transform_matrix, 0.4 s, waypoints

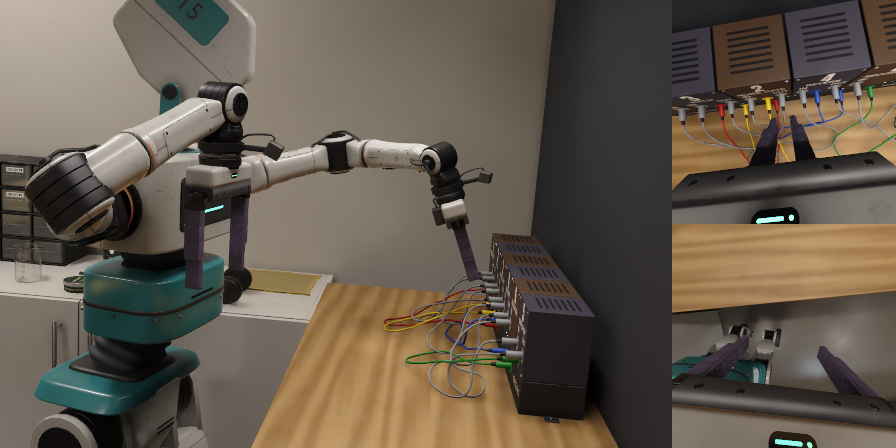R 280 -221 244, 0 0 -100, 0 -100 0, 128. L 577 393 154, 35 9 -93, 24 -97 -1, 23. Base. Camera 849 -1320 552, -32 93 -18, 94 34 6
right matrix: 1.000 0.000 0.000 0.280 0.000 -1.000 0.000 -0.221 0.000 0.000 -1.000 0.244; gripper: 0.128
left matrix: 0.907 0.240 0.346 0.577 0.222 -0.971 0.091 0.393 0.358 -0.006 -0.934 0.154; gripper: 0.023
base: 0.000 0.000 0.000

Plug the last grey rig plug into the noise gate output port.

right matrix: 1.000 0.000 0.000 0.279 0.000 -1.000 0.000 -0.221 0.000 0.000 -1.000 0.244
left matrix: 0.780 0.243 0.577 0.512 0.192 -0.970 0.149 0.377 0.596 -0.006 -0.803 0.171; gripper: 0.071
